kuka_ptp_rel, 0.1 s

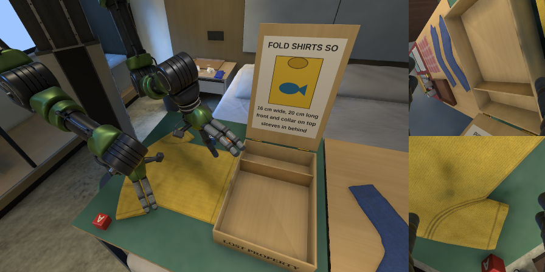R joints -31 47 34 21 -116 34, 557 104 65, 0 0 -100, 100 0 0, 126, tips 0 -75 146, 12 74 147, -12 74 147. L joints 6 20 101 -12 -115 4, 657 338 205, 67 32 -68, -69 -7 -72, 126, tips 0 75 145, 12 -74 147, -12 -74 147. Torso joints 662. Base. Camera 996 148 607, -69 28 -66, 43 90 -7

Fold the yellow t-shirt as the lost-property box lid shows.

R: PTP_REL {A1 0.08, A2 -0.77, A3 1.56, A4 0.07, A5 -0.18, A6 0.61}
R: SET_thumb({thumb_x 0.0, thumb_y 2.0, thumb_z 2.0})
R: SET_index({index_x 0.0, index_y -1.0, index_z 1.0})
R: SET_middle({middle_x 0.0, middle_y -1.0, middle_z 1.0})
L: PTP_REL {A1 -0.21, A2 -0.40, A3 0.19, A4 0.53, A5 0.38, A6 1.57}
L: GRIP(125.3)
L: SET_thumb({thumb_x 0.0, thumb_y -3.0, thumb_z 2.0})
L: SET_index({index_x 0.0, index_y 2.0, index_z 2.0})
L: SET_middle({middle_x 0.0, middle_y 2.0, middle_z 2.0})
